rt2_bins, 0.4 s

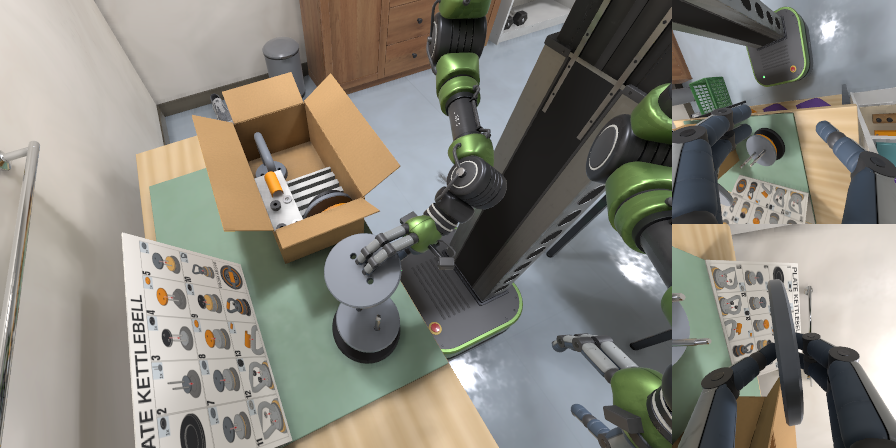R 445 108 248, 99 11 -9, 9 0 100, 5, tips 0 -13 144, 12 9 146, -12 10 146. L 265 391 263, -15 -40 -90, 30 85 -43, 70, tips 0 44 145, 12 -43 147, -12 -43 147. Base. Camera 575 333 776, -18 -52 -83, -92 40 -5

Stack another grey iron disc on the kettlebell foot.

0 128 147 84 128 118 149 255 128 128 128 128 128 128 128 128 128 128 128 128 128 128 128 113 128 128 128 128 128 128 128 128 128 128 128 128
